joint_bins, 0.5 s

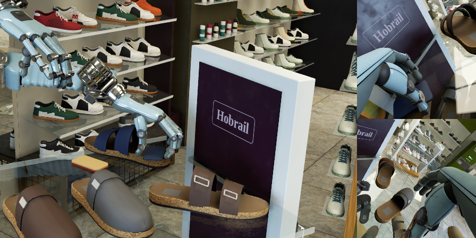R joints 117 55 -62 102 79 -96 72, 505 -25 1388, 0 0 -100, 100 0 0, 108, tips 16 23 126, 25 155 127, 7 155 127, -11 156 122, -28 156 103. L joints 70 54 -44 99 39 -94 76, 641 206 1173, 5 -9 -99, -89 -46 0, 57, tips 16 -53 128, 25 -126 128, 6 -126 127, -11 -125 123, -28 -124 106. Torso joints 474. Camera 1387 -826 1692, -52 79 -32, 83 56 5

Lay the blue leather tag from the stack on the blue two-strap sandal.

128 128 128 128 128 128 128 255 128 128 128 128 128 128 128 128 128 128 128 128 128 128 128 132 128 130 126 131 125 125 158 128 130 128 128 128 128 128 127 128 128 126 128 128 125 128 128
